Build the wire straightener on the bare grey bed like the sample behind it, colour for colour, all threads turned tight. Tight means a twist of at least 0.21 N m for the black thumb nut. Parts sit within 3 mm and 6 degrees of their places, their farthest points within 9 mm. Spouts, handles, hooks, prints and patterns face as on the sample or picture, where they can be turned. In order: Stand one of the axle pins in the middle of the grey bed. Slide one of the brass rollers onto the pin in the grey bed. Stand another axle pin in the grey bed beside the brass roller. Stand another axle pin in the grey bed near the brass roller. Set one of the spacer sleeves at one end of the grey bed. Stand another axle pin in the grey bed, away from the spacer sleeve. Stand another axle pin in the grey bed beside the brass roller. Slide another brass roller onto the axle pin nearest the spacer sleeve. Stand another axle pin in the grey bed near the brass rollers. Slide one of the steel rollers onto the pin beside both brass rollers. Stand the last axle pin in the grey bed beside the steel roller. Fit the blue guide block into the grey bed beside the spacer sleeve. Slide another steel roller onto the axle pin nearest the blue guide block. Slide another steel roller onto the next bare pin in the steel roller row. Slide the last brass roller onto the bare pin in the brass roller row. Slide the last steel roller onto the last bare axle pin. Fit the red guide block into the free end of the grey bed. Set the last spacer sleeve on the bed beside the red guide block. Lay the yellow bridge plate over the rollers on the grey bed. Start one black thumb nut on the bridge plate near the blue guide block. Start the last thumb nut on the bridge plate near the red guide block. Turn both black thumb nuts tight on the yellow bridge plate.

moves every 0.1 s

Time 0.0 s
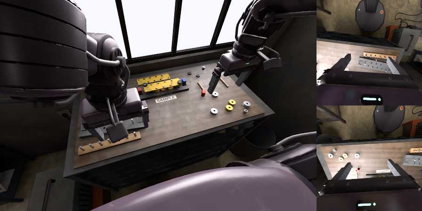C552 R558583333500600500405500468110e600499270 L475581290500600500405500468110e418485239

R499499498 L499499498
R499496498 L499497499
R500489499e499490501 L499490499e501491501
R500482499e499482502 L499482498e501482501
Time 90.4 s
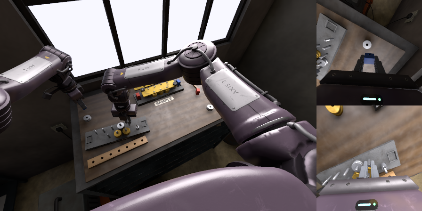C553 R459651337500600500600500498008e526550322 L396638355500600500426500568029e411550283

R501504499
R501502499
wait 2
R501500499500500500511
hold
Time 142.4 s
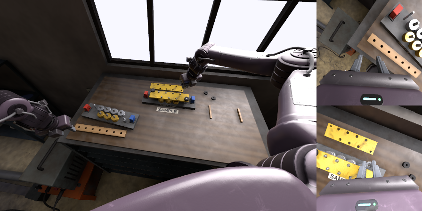C552 R538641396489594532595500532016e588551317 L390642317491597521591500542042e372546238

R447490494500491501500 L499498465498485499500
R447492494501491500500 L499499467498487499500
R448494494501491500500 L499499469498488499500
R457496495500492500500 L499499474498490499500
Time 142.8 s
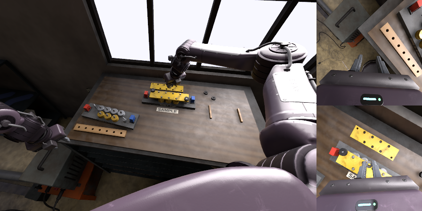C552 R517638394485594531590500544016e576551322 L389642304488598517581500558042e370547228

R469497496500494500500 L500499482499493499500
R483498497500497501500 L501499490499496500500
R495499498500499501500
hold
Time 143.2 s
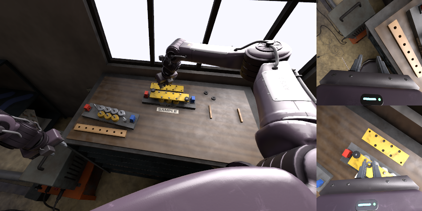C552 R505637393483594530586500550016e571551324 L389642298488598514575500566042e370548225

L502499499500500500500
hold
hold
hold
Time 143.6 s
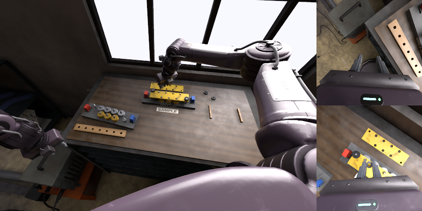C552 R505637393483594530586500550016e570551324 L389642298488598514575500566042e369548225

R502500499
R503500500 L501499500
hold
hold
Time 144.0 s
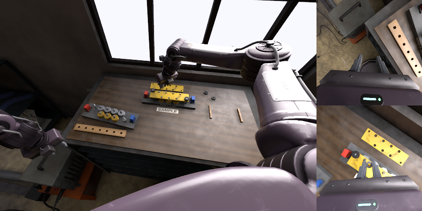C552 R505638393483594530586500550016e570551324 L389642298488598514575500566042e370548225

hold
B500500503
B500500512
B500500526
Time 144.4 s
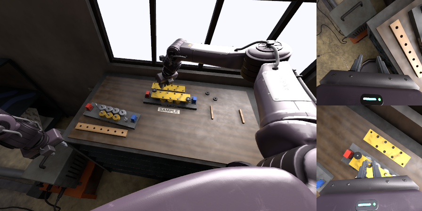C553 R505638393482594530586500550016e571551323 L389642298488598514575500566042e369548226

L500499498 B500500539
R499499498500500499500 B500500550
B500500559
B500500566
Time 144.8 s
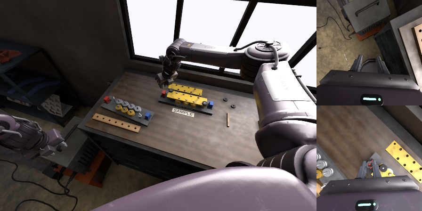C553 R505638393483594530586500550016e573551322 L389642298488598514575500566042e370548228

B500500571
B500500573
L501499499 B500500572
B500500568
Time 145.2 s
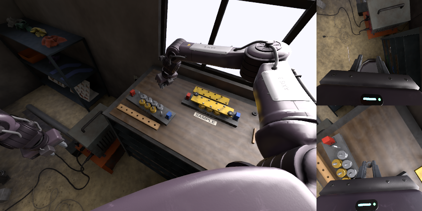C552 R505638393483594530586500550016e573551322 L390642298488598514575500566042e370548228

B500500563
B500500555
B500500544
R502499499 B500500532
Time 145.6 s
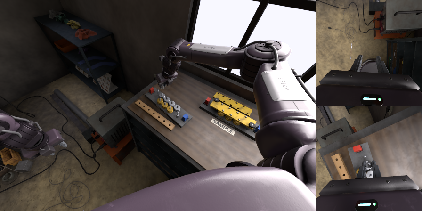C552 R505638393483594530586499550016e572551324 L390642298488598514575500566042e370548226

B500500520
hold
hold
hold
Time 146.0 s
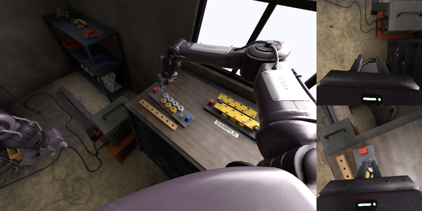C552 R505638393483594530586500550016e570551324 L389642298488598514575500566042e369548225

hold
hold
R500500499
R499506503
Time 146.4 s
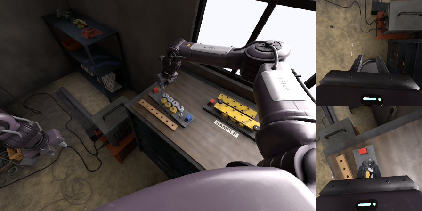C552 R505638394483594530586500550016e570551324 L389642298488598514575500566042e370548225

R498513506
R499514505
R499510503
R500506501
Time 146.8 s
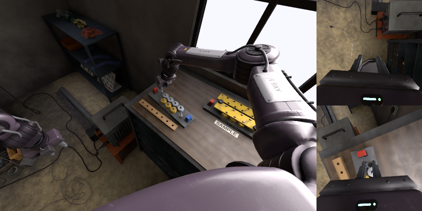C553 R504644396483594529586500550016e566554325 L389642298488598514575500566042e370548224

R501504499
R501504499
R501504499
R501502499
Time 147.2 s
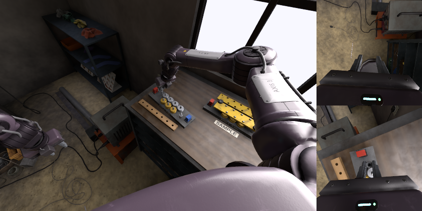C552 R504646396483594530586500550016e566555325 L389642298488598514575500566042e369548225

hold
hold
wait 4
R502499499
hold
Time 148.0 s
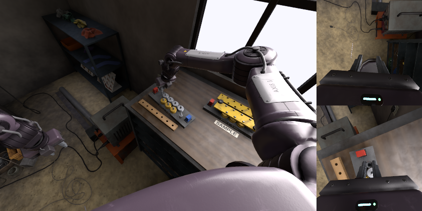C552 R504646396483594530586500550016e566555325 L389642298488598514575500566042e370548225

R501499499
hold
R501500499
R501506498
R501513498
R501517499
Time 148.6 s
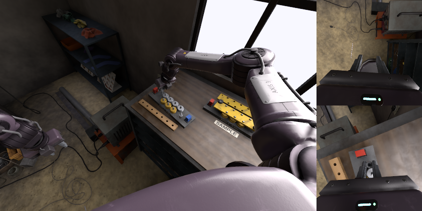C552 R504649396483594530586500550017e565556325 L389642298488598514575500566042e369548225

R501519499
R501515499
R501508499500500501512
hold
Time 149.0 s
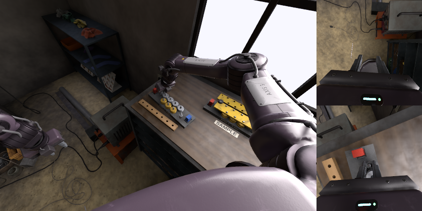C553 R504655396483594529586500550016e564560325 L389642298488598514575500566042e370548225

hold
hold
hold
hold
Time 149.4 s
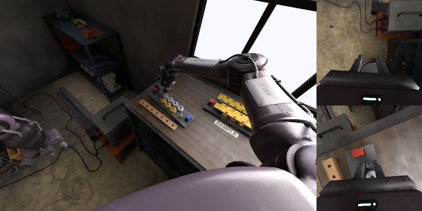C552 R504656396483594529586500550028e564560325 L389642298488598514575500566042e370548225

R501498499
R501491499
R501483499
R501476499
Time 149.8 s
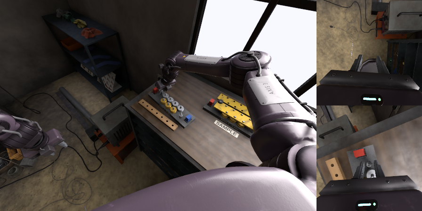C552 R504651396482594529586500550028e565558325 L389642298488598514575500566042e369548225

R504472498500500500540
R516475496499499499540
R531482493498498498540
R544491491497497498540
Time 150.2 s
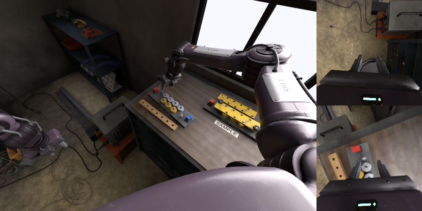C552 R514641395484595528585499552055e572553324 L390642298488598514575500566042e370548225

R551497490496496499500
R553500490496497498500
R553500490497497498500
R552500490497496498500e523495487
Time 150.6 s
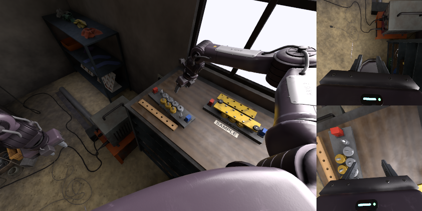C552 R537641390485596522582500557074e586551318 L389641298488598514575500566042e369548225

R552500489496496497500e519494489
R552499489496497497500
R552500490497497498500
R553500490497497498500
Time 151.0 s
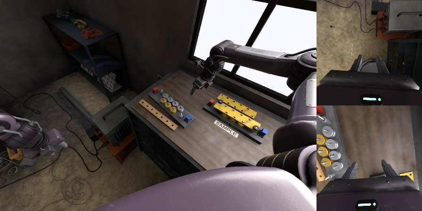C552 R560642386488598516579500561074e596549311 L389642298488598514575500566042e369548225

R553499490497497497500
R552499490497496497500
R551499490497496497500
R551500489496497497500
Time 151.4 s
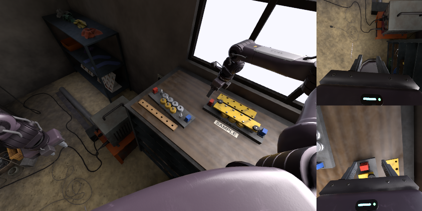C552 R583642382491599510576500565074e602549306 L389642298488598514575500566042e369548225

R552500490497497497500
R552499490497497497500
R552500489497497497500
R550505490497497497500
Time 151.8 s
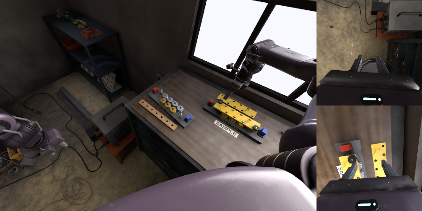C552 R607643378494600505572501569074e604550304 L389642298488598514575500566042e369548225

R548512490497497497500
R540523492498496496500
R531531493498496496500
R519529495
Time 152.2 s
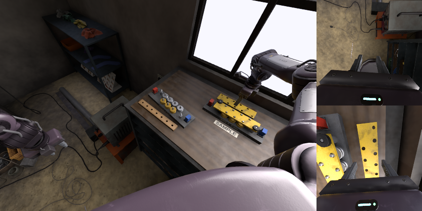C552 R622652375498600501569500573074e600555308 L389642298488598514575500566042e369548225

R507522497499499498500
R501511497
R499502498
hold
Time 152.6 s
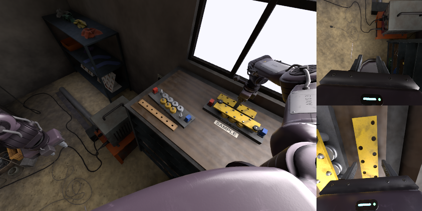C552 R624659375500600500568500573074e597559310 L389642298488598514575500566042e369548225

hold
hold
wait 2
R498498498
hold
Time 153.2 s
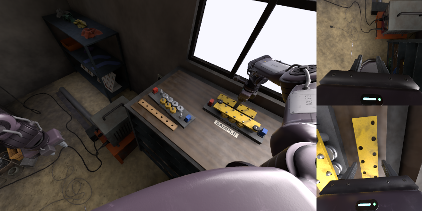C552 R624659375500600500568500573074e597559310 L389642298488598514575500566042e369548225

hold
hold
R498504499
R497508499
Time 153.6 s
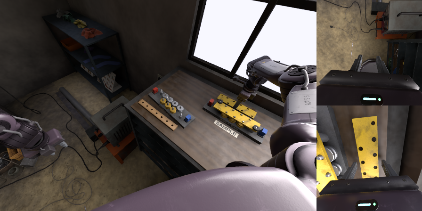C552 R624660375500600500568500573074e596560311 L389642298488598514575500566042e369548225

R497509499
R498507499
R499503498
hold
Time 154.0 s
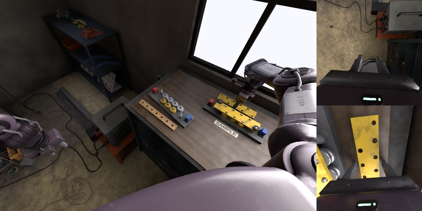C552 R624663375500600500568500573074e595562311 L389642298488598514575500566042e369548225

R499498498500500500460
R499498498500500500460
R499499498500500500460
R499499498500500500460
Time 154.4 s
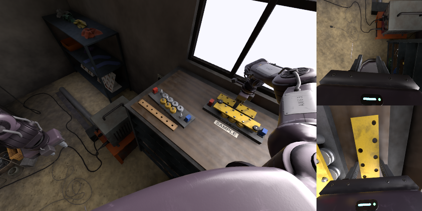C552 R624663376500600500568500573060e595562312 L389642298488598514575500566042e369548225

R499499498500500500490
R499499498500500500490
R499498498500500500490
R499495498
R499490498
R499482498
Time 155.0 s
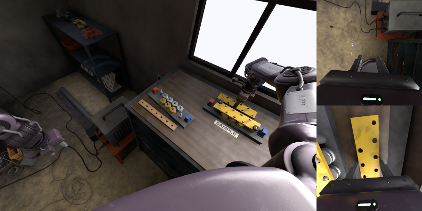C553 R623661375500600499568501573060e595561311 L389642298487598514575500566042e368548224

R498475497501500500500
R492465497
R484460497500501500500
R470465496
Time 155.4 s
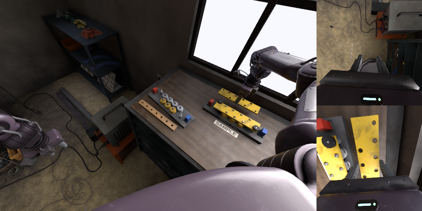C553 R619648375500600500569500573060e600553307 L389642298488598514575500566042e368548224

R458473496500502500500
R450483496
R447491495501501501500
R446495495501501501500
